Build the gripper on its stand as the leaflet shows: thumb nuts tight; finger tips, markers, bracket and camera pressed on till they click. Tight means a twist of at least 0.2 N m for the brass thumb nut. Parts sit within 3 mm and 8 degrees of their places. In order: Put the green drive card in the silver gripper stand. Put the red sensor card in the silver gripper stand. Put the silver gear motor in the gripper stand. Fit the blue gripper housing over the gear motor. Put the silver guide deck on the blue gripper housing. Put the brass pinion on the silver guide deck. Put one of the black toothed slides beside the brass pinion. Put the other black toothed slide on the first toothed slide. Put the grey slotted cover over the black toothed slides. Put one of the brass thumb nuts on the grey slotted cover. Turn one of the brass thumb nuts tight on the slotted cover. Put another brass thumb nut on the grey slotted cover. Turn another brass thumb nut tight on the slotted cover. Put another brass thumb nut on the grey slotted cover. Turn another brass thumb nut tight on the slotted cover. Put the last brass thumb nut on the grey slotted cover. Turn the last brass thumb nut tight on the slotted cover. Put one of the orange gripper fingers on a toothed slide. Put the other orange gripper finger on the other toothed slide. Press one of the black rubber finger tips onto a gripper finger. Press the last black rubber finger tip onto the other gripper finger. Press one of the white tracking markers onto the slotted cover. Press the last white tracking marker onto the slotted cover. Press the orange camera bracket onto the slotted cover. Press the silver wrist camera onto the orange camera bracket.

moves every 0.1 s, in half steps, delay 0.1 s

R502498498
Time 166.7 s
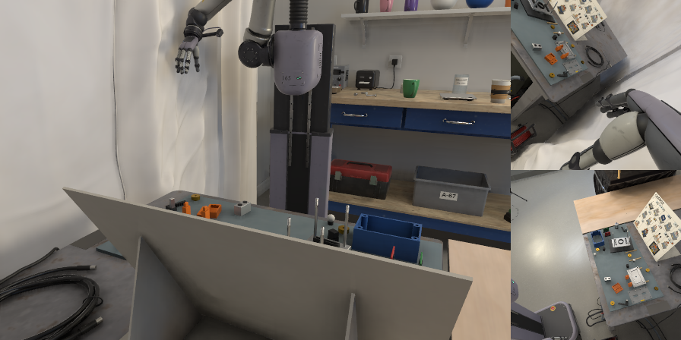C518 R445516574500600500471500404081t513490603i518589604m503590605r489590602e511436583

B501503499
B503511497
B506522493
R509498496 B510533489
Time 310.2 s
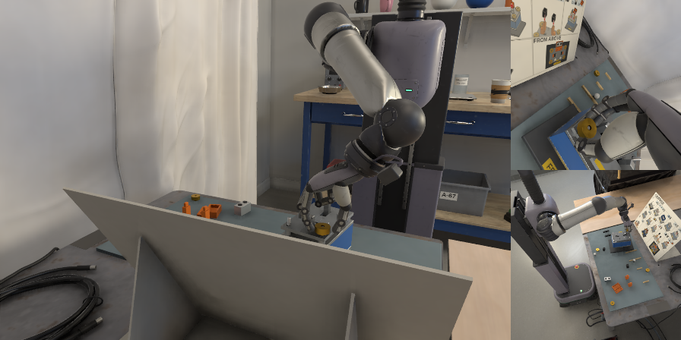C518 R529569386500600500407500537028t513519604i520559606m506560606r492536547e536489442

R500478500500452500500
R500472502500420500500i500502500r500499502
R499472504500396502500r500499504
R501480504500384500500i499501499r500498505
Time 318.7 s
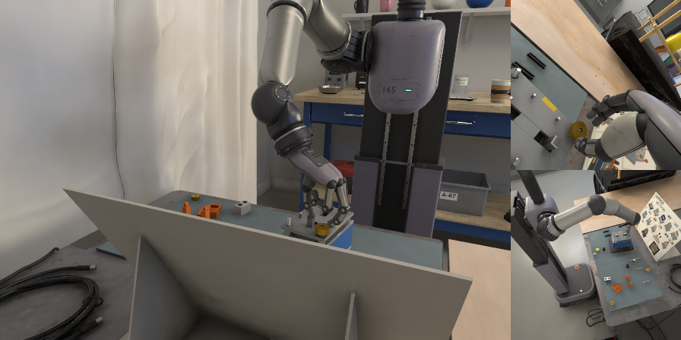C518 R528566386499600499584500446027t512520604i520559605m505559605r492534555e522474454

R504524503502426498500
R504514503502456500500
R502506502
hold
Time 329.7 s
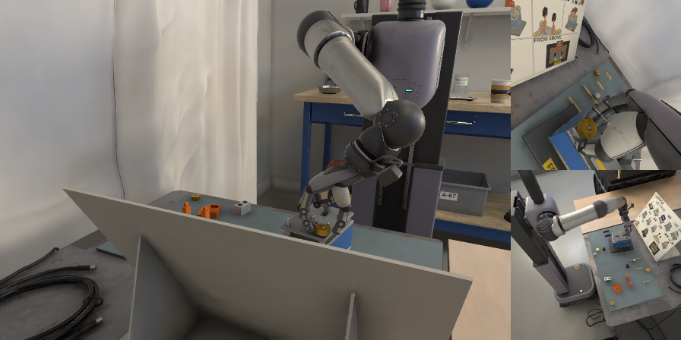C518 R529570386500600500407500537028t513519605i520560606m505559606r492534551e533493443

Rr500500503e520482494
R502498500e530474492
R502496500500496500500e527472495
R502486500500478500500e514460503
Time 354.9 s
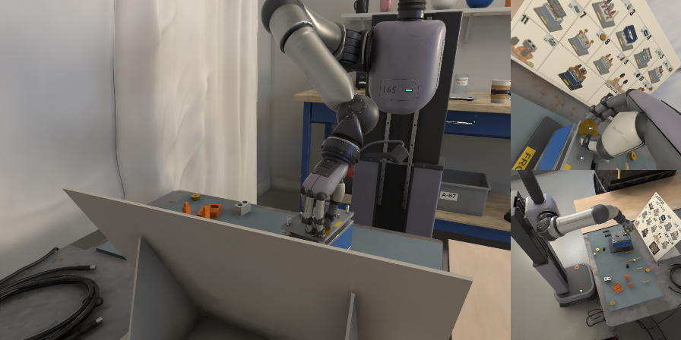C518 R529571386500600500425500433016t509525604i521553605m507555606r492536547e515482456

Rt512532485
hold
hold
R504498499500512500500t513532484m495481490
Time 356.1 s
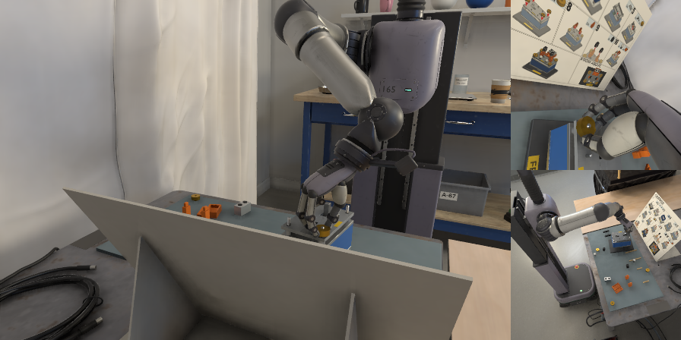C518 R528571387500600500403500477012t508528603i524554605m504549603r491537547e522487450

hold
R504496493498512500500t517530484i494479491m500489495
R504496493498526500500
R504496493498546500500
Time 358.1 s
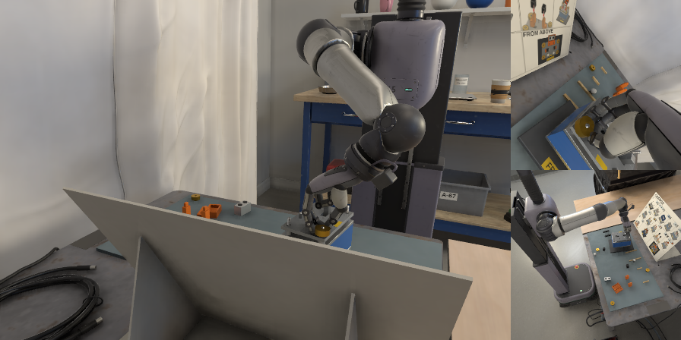C518 R529571388499600501410499544002t503534601i520554606m504544602r491537547e532497443

Rt512525487i497480492m501491495
hold
R500498490t513524488
Rt511514494i499486495m499496498r501499502
Rt508493502i500499499m498505500r501498505
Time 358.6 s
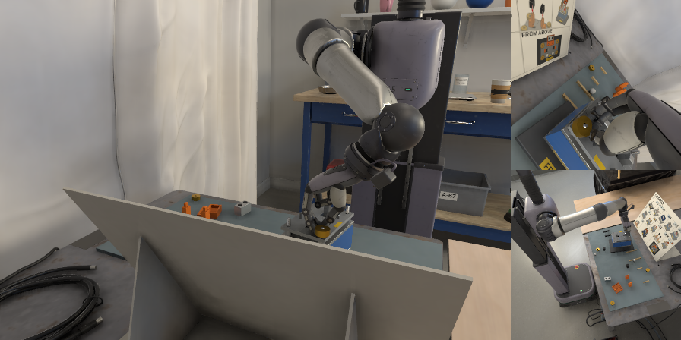C518 R529571388499600500410499544000t505540599i519552605m507545603r491537547e532497443

Rt506480505i501507500m499512501r500499506
Rt505475506i501509500m500513501r500498506
Rt507471507i501509500m500509501r500499504
Rt509469506i500504500
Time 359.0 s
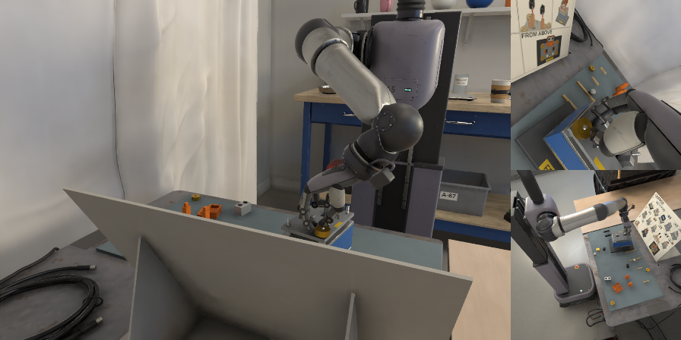C518 R528571388499600500410499544004t506539599i520556605m506556605r491535553e532496443

Rt511467505
Rt514465505i500499500
Rt516463504
R511502486t518463503
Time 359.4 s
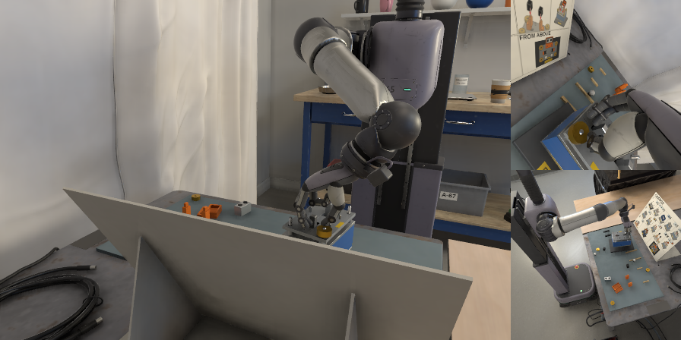C518 R528570388499600500410499544016t506531600i520560605m506559605r492534555e532496443

R511496486t520465501
R509486486t520468499
R507480485t518473498
R505474485t516476498
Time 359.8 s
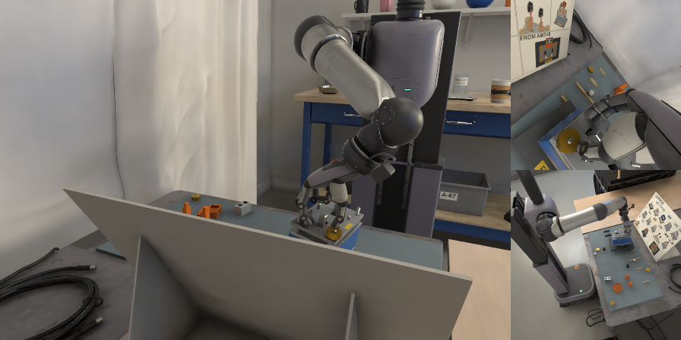C518 R528569388499600501410499543030t510516605i520559605m506559605r492534555e531495443

R501482494t503500500
R500488502t490519502
Rt488523501
Rt492518500
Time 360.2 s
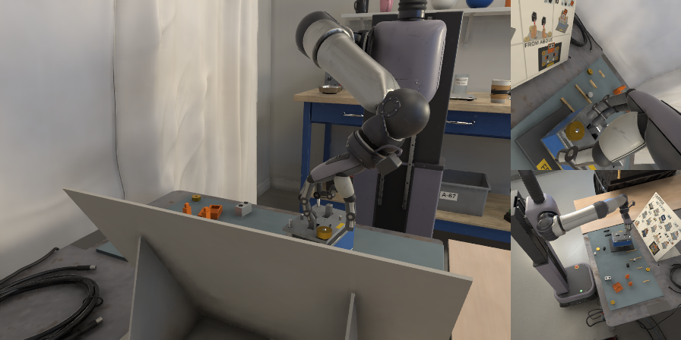C518 R529565386499600500410499543046t521501605i520560605m506559605r492534555e532493443

Rt496509499
hold
Rt499502500
hold
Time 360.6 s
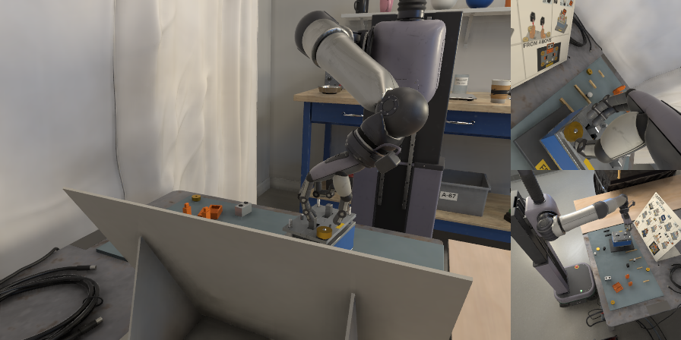C518 R529565386499600500410500543028t513519604i520560605m506559605r492534555e531493443

hold
R500500502
hold
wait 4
R503484505500494500500t500496500i500503500m500504500
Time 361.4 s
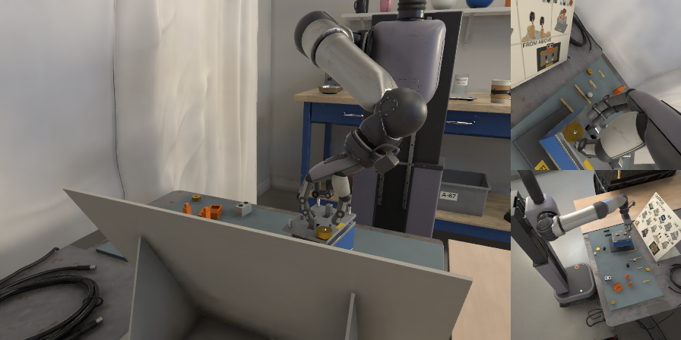C518 R529565387499600500410500543028t513519605i520560605m506559605r492534555e531493444

R506472511500484500500
R513472527500454500500
R521482545500424500500
R526492561500400500500
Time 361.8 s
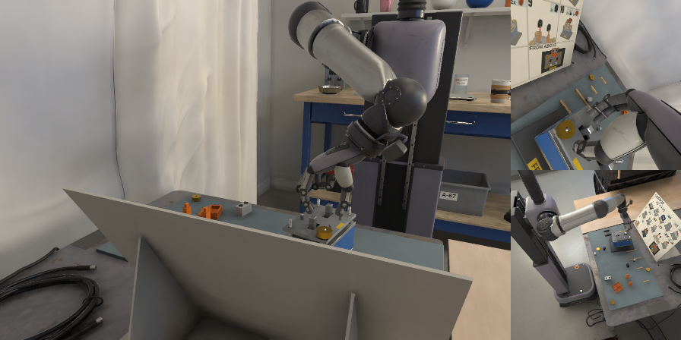C518 R530562389499600499404499528035t513516605i520562605m506563605r492534555e528489446

R531498568500390498500
R533502570502386498500
R533504570502384498500e434462574
R533506570502384500500e435472579
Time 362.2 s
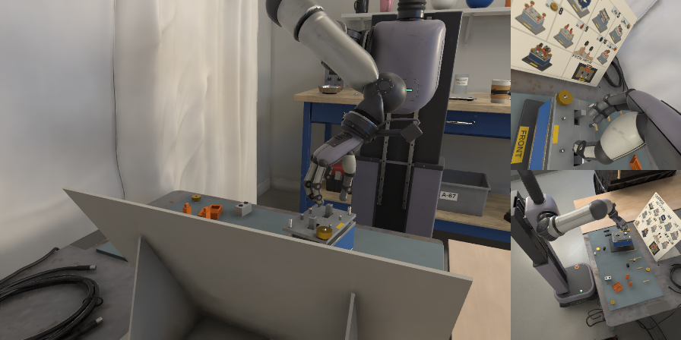C518 R534562400500600499407499463035t513515605i520563605m506563605r492534555e517477456

R533506570500384498500e436480585
R535504568500384498500e439486588
R533504568500384498500e445490591
R533504568500384500500e453492588
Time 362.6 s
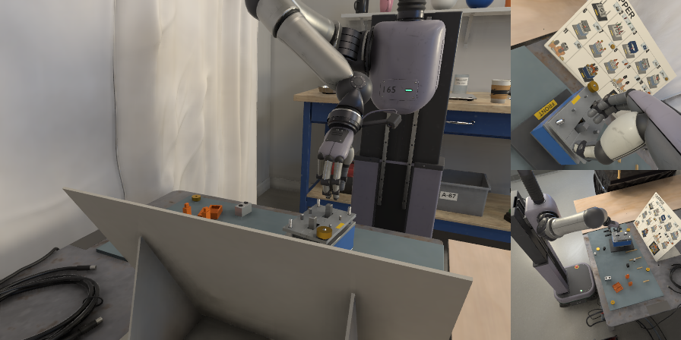C518 R540563412500600500454500411035t513515605i520563605m506563605r492534555e506473471

R531504568500384500500e467486581
R531504568500384500500
R531504566500384500500
R531506566500386500500
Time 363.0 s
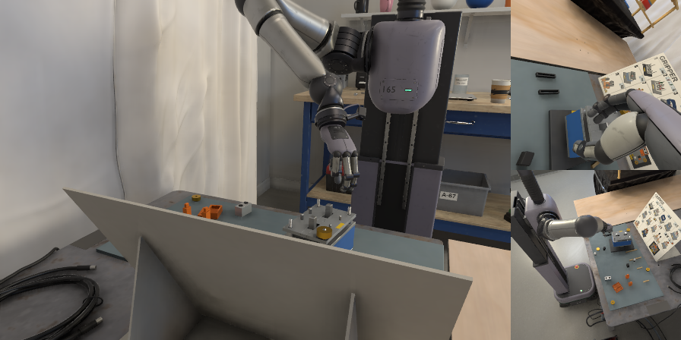C518 R545564424500600500524500403035t513515605i520563605m506563605r492534555e500470485

R530508565500386500500
R528518565502386500500
R526534562502390500500
R521566549502412500500
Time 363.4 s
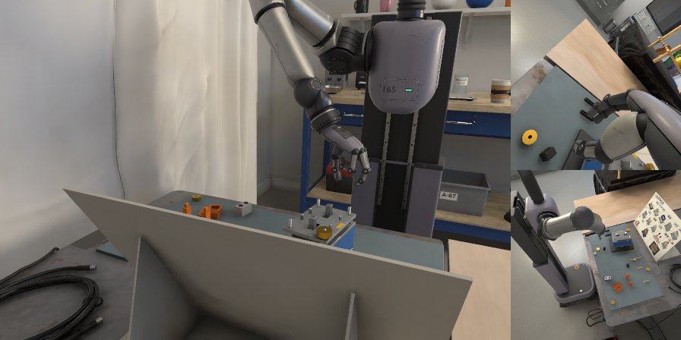C518 R551566436500600499581499441035t513515605i520563605m506563605r492534555e504463485

R516594534502438500500
R509608518502466500500
R504606509
R504584503
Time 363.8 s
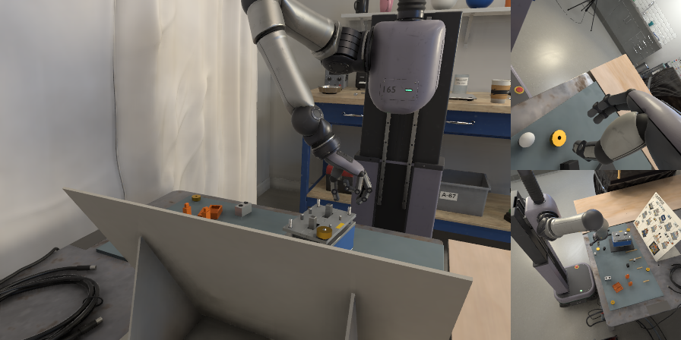C518 R553582441501600500596500474035t513515605i520563605m506563605r492534555e504473474

R502560500
R502534500
hold
hold
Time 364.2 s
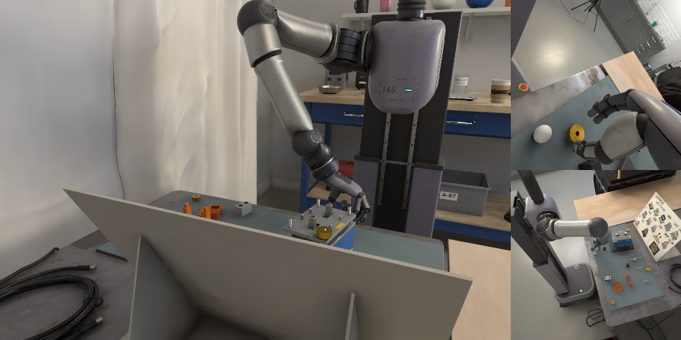C518 R553592442501600500597500474035t513515605i520563605m506563605r492534555e502484470

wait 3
R502498498
hold
hold
R503512496
R501526496500500502500
R500536498
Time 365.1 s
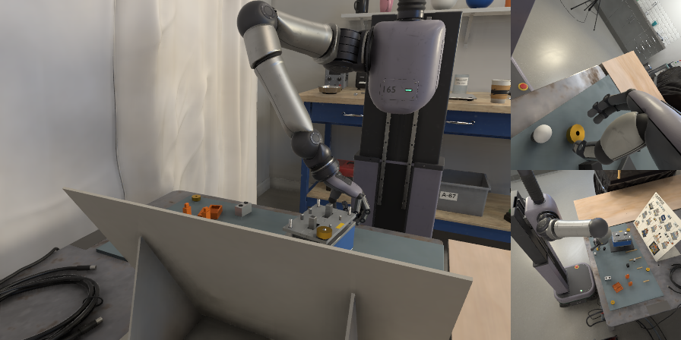C518 R553593441500600500597500474035t513515605i520563605m506563605r492534555e502485470

R500534498
R502522500
hold
hold
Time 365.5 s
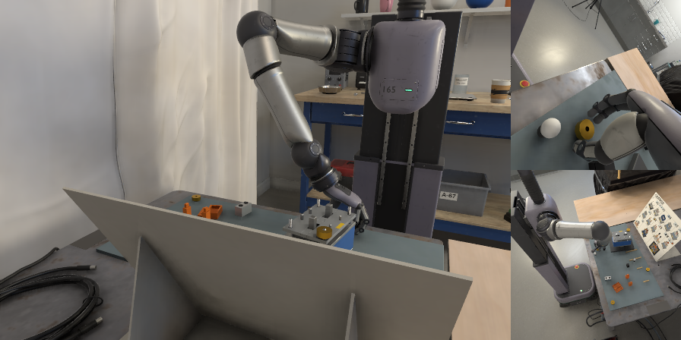C518 R553598441500600500597500474035t513515605i520563605m506563605r492534555e501491469

Rt500505500i500497500m500496500
Rt500506500i500496500m500495500
Rt500506500
Rt500505500i500496500m500495500
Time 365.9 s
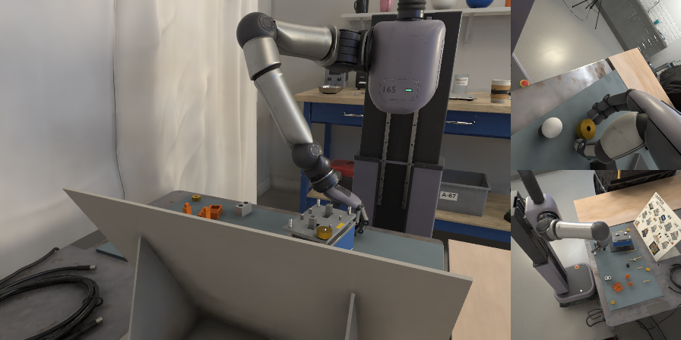C518 R553599441500600500597500474030t513518605i520560605m506561605r492534555e501491469

Rt500504500i500496500m500495500
Rt500504500i500496500m500495500
Rt500499500i500496500m500495500
Rt500504499i499499500m500499499
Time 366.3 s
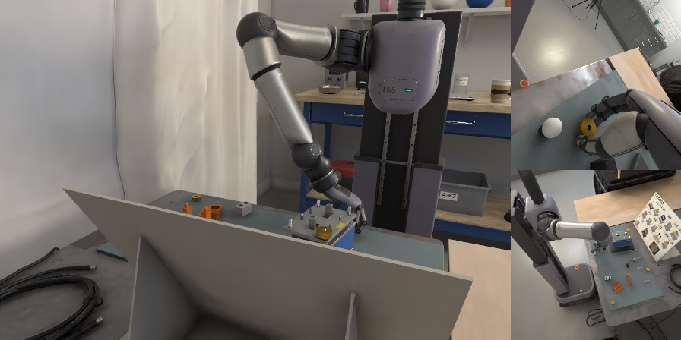C518 R553599441500600500597500474021t513522605i520556605m506556605r492534555e501491469

R502500500t501511497i499497499m499496498r500500498
Rt502519494i499495498m499495497
Ri499493498m499493497r500500497
Ri499492498m500492497
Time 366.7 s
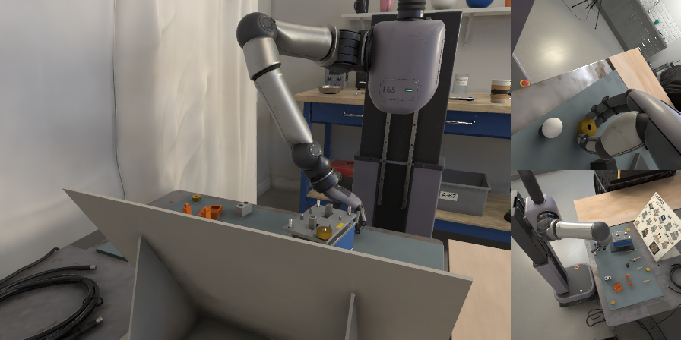C518 R553599441500600500597500474018t513525604i520556605m505555605r492534553e501491469

Rt500510497i499493498m500495498r500500498
Rr500500498
Rr500500498
Ri499494499r500500498
